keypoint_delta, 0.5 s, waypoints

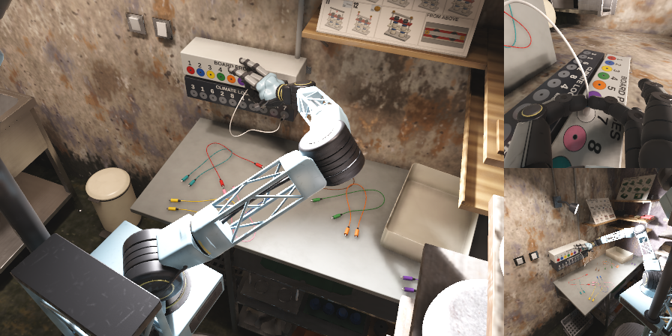R -31 887 1277, -68 34 65, -34 -93 14, 0, tips 0 -14 158, 30 96 176, 0 10 160, -30 96 176. Base. Camera 1239, -1 72 70, 100 2 0

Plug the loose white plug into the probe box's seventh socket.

R501500501500500500500500500t500518488i500500500m500472479r500499500 B500500500
